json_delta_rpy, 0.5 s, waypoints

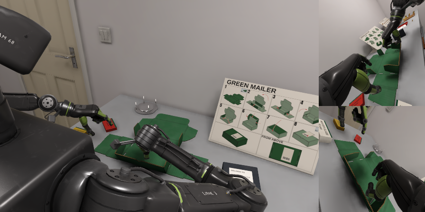R 442 -26 907, 21 5 -98, 79 59 19, 12, tips 17 27 106, 18 65 107, 6 43 74, -10 40 66, -21 39 59. L 443 184 948, 25 -37 -90, -55 71 -44, 49, tips 15 -3 124, 15 -90 125, 6 -44 74, -10 -40 66, -22 -39 59. Base. Camera -121 -380 1488, 77 40 -50, 45 -89 -1

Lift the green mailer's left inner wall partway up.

{"right": {"position": {"x": -30.9, "y": 28.1, "z": -17.3}, "rotation": {"roll": 6.3, "pitch": -6.5, "yaw": -22.3}, "grip": 0.14, "thumb": {"thumb_x": 0.0, "thumb_y": -1.0, "thumb_z": 1.1}, "index": {"index_x": -1.0, "index_y": 2.2, "index_z": 0.7}, "middle": {"middle_x": 0.0, "middle_y": 0.2, "middle_z": 0.3}, "ring": {"ring_x": 0.3, "ring_y": 0.0, "ring_z": 0.6}, "little": {"little_x": -0.5, "little_y": 0.0, "little_z": 1.1}}, "left": {"position": {"x": 25.2, "y": 49.9, "z": -7.1}, "rotation": {"roll": -10.1, "pitch": -8.9, "yaw": -20.4}, "thumb": {"thumb_x": 0.0, "thumb_y": 0.1, "thumb_z": 0.0}, "index": {"index_x": 0.0, "index_y": -0.2, "index_z": 0.0}, "middle": {"middle_x": 0.0, "middle_y": -0.1, "middle_z": -0.2}, "ring": {"ring_x": -0.1, "ring_y": -0.7, "ring_z": -0.9}, "little": {"little_x": 0.4, "little_y": -0.5, "little_z": -0.3}}, "base": {"forward": -0.1, "left": 0.0, "turn_left": 0.0}}
